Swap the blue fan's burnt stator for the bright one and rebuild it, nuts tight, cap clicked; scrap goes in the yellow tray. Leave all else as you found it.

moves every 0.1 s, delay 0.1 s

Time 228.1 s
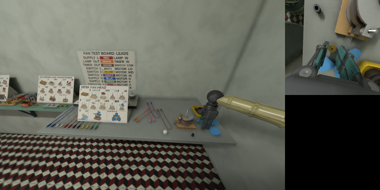C527 R614628379500600501510499599032e677569278

R499500500
R498500501
hold
hold
hold
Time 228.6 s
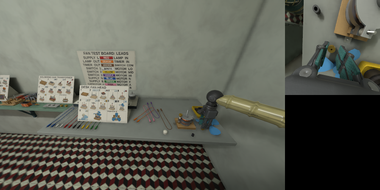C527 R613629380500600501510499599032e677569278

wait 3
R500502498
R499504497
R499507498
R499509499
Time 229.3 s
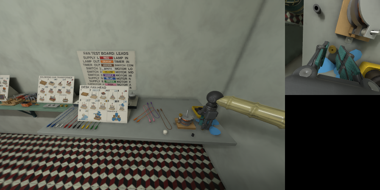C527 R613630379500600501510499599032e677570278

R500508500
R500504500
R499501500
hold
